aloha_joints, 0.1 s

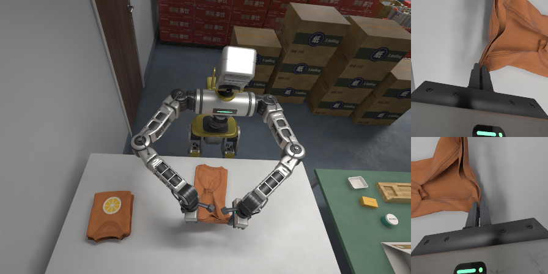R joints 82 33 -87 81 87 -75 -39, 540 -125 927, 11 20 -97, 99 -8 9, 5. L joints 89 15 -97 64 98 -71 -47, 559 33 929, 7 -21 -97, -99 8 -9, 3. Torso joints 421. Base. Camera 838 -182 1892, -62 9 -78, 2 99 10
[1.556, 0.264, -1.700, 1.126, 1.707, -1.237, -0.824, 0.03, 1.439, 0.570, -1.513, 1.405, 1.519, -1.315, -0.673, 0.04, 0.421, 0.000, 0.000, 0.000]

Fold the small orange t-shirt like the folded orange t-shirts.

[1.498, 0.217, -1.695, 1.010, 1.700, -1.215, -0.896, 0.00, 1.391, 0.537, -1.517, 1.322, 1.506, -1.274, -0.724, 0.02, 0.421, 0.000, 0.000, 0.000]
